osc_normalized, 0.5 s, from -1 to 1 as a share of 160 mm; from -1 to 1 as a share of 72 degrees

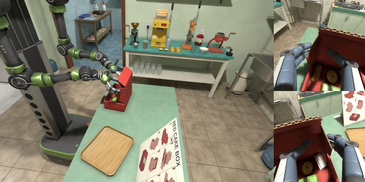R 582 -53 966, 87 -18 -45, -22 -97 -3, 41, tips 0 -29 145, 12 28 146, -12 29 147. L 584 125 967, 88 15 -45, 19 -98 3, 40, tips 0 29 146, 12 -28 147, -12 -29 147. Base. Camera 822 -775 1534, -13 78 -61, 98 20 4

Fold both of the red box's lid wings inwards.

[-0.029, 0.036, 0.008, 0.078, -0.063, 0.060, 0.40, 0.000, 0.000, 0.000, 0.000, 0.000, 0.000, 0.000, -0.007, 0.000, -0.026, -0.040, 0.006, -0.082, -0.061, -0.058, 0.39, 0.000, 0.000, 0.000, 0.000, 0.000, 0.000, 0.000, 0.000, 0.000, 0.000, 0.000, 0.000]
